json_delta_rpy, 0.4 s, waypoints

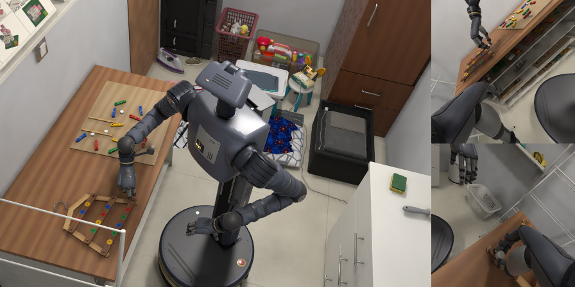R 342 -194 67, 0 1 -100, 53 85 0, 12, tips 15 31 124, 24 57 126, 7 59 125, -10 42 56, -22 42 51. L 199 137 35, 0 0 -100, -50 86 0, 96, tips 15 12 123, 21 -106 124, 4 -106 125, -13 -107 122, -28 -104 102. Base. Camera 870 747 1622, -49 -46 -74, -77 63 11

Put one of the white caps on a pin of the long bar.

{"right": {"position": {"x": 5.8, "y": 15.6, "z": -15.7}, "rotation": {"roll": 0.0, "pitch": 0.0, "yaw": -0.2}, "grip": 0.00, "thumb": {"thumb_x": 1.2, "thumb_y": 14.2, "thumb_z": -4.6}, "index": {"index_x": -2.0, "index_y": -7.9, "index_z": -2.8}, "middle": {"middle_x": -0.5, "middle_y": -6.4, "middle_z": -2.7}, "ring": {"ring_x": -0.2, "ring_y": 0.2, "ring_z": -0.1}, "little": {"little_x": 0.7, "little_y": -0.8, "little_z": 0.7}}, "left": {"position": {"x": 0.0, "y": -0.1, "z": -0.2}}}
